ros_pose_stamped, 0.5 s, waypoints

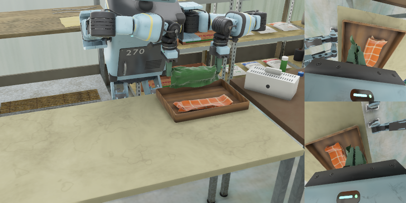R 320 54 127, 0 0 -100, -100 4 0, 4. L 339 293 126, 1 0 -100, 100 -4 1, 5. Base. Camera 1639 -415 757, -84 25 -49, 28 96 0
right_pose: {position: {x: 0.3197, y: 0.0536, z: 0.1266}, orientation: {x: 0.691, y: -0.723, z: 0.001, w: 0.000}}
right_gripper: {position: 0.0037}
left_pose: {position: {x: 0.3393, y: 0.2935, z: 0.1258}, orientation: {x: 0.720, y: 0.694, z: 0.002, w: 0.003}}
left_gripper: {position: 0.0052}
base: {forward: 0.0000, left: 0.0000, turn_left: 0.000}

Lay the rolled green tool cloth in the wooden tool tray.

right_pose: {position: {x: 0.3148, y: 0.0539, z: 0.0824}, orientation: {x: 0.694, y: -0.714, z: -0.069, w: 0.068}}
right_gripper: {position: 0.0000}
left_pose: {position: {x: 0.3325, y: 0.2928, z: 0.0803}, orientation: {x: 0.718, y: 0.690, z: -0.067, w: -0.070}}
left_gripper: {position: 0.0000}
